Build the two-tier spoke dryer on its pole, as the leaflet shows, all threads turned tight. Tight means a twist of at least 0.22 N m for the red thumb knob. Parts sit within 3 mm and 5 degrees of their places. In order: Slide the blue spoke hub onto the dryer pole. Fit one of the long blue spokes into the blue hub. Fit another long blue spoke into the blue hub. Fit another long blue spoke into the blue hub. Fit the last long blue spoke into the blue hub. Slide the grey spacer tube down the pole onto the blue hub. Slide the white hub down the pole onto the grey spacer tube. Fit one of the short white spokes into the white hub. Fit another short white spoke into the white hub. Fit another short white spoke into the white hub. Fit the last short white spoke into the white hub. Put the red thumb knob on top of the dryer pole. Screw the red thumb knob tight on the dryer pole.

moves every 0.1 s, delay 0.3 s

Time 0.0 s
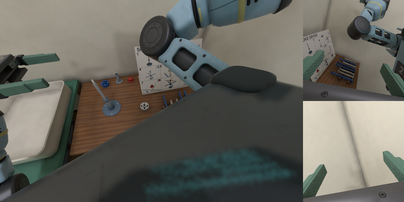C559 R579499366517508598598504483110e508540322 L437544300594508534535488407110e398594228 E469558

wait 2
R501499500500501499500
R503497499500501498500
R505494498500502496500
R506492497500503495500
R507490497500504493500e508504506
R508487496501506492500e511505507
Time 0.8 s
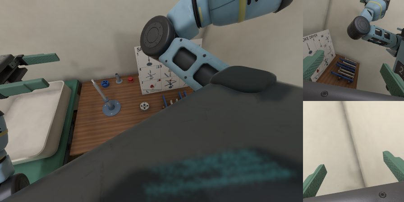C559 R580498366519507598598501481110e509540323 L437544300594508534535488407110e398594228 E469558

R510485495501507490500e511505508
R510484494500507488500e513504509
R510481492500508487500e517505510
R510479491500509486500e517505510
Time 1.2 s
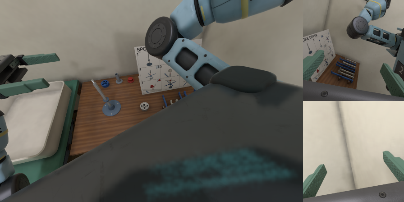C559 R584493364528504596596489473110e513542326 L437544300594508534535487407110e398594228 E469558

R510477490499510484500e518505510
R508475489499511482500e520506510
R506474488499513481500e522507510
R503473488498514480500e524508511
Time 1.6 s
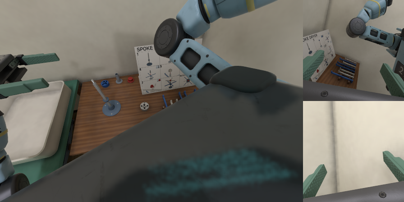C559 R588484360540497591586468461110e520544330 L437544300594508534535488407110e398594228 E469558

R501471488497514478500e526506511
R497470487496515476500e529507510
R493472487496517475500e530509508
R488472488496518475500e531509507
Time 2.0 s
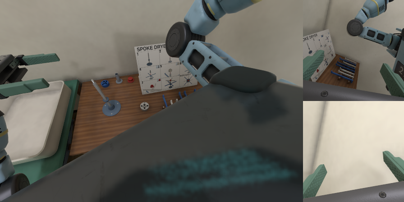C559 R590471355556485582563443447110e531546335 L437544300594508534535488407110e398594228 E469558

R483473491495519473500e533509507
R479475492494520472500e536508506
R473479495493521471500e537508504
R469481498493522470500e538507502
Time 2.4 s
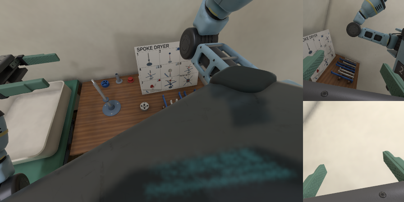C559 R586461350566469569527424441110e540550338 L437545300594508534535488407110e398594228 E469558

R464487503492523469500e540507500
R461493508492525469500e541506498
R459501512491526468500e542505496
R457509518491526467500e543505494
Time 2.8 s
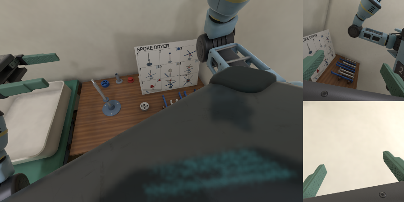C559 R574451349567446551472418450110e556552339 L437544300594508534535488407110e398594228 E469558

R457516522491526466500e543503491
R457522522493527465500e542501489
R453527514497528463500e540499488
R445530498504526461500e535498488
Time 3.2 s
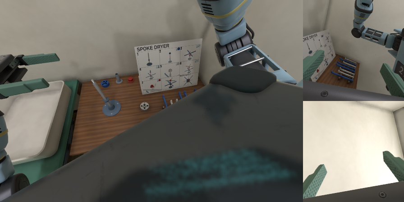C559 R555453355551422537422441482110e574555338 L437544300594508534535488407110e398594228 E469558

R431531477512522457500e528495489
R419533463517517455500e519493492
R419533460517511458500e510492496
R425530467515506463500e502492500
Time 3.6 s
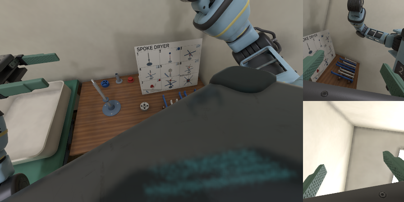C559 R528467356504402520403501524110e594554331 L437544300594508534535488407110e398594228 E469558

R433527474512503467500e496492503
R439526480509501469500e492491505
R444527483508501470500e490490506
R448529485509502471500e490489506
